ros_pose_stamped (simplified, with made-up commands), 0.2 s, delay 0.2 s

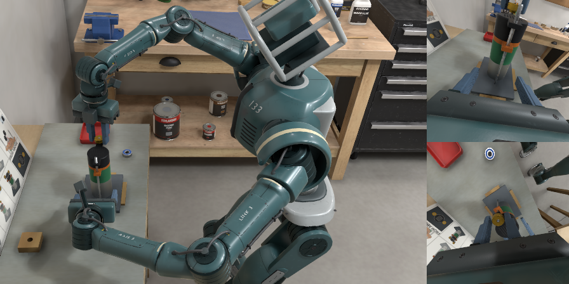R 530 12 188, -1 0 -100, -94 34 1, 29. L 530 120 78, 0 -94 -34, -100 0 0, 80. Base. Camera 356 1043 988, -11 -78 -61, -99 8 7
right_pose: {position: {x: 0.5299, y: 0.0117, z: 0.1881}, orientation: {x: 0.576, y: -0.818, z: -0.002, w: 0.002}}
right_gripper: {position: 0.0288}
left_pose: {position: {x: 0.5304, y: 0.1199, z: 0.0780}, orientation: {x: 0.580, y: -0.576, z: 0.407, w: 0.407}}
left_gripper: {position: 0.0804}
base: {forward: 0.0000, left: 0.0000, turn_left: 0.000}

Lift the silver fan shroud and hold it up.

right_pose: {position: {x: 0.5301, y: 0.0122, z: 0.1879}, orientation: {x: 0.829, y: -0.560, z: -0.001, w: 0.003}}
right_gripper: {position: 0.0211}
left_pose: {position: {x: 0.5305, y: 0.1198, z: 0.0780}, orientation: {x: 0.580, y: -0.577, z: 0.407, w: 0.407}}
base: {forward: -0.0002, left: 0.0001, turn_left: 0.000}
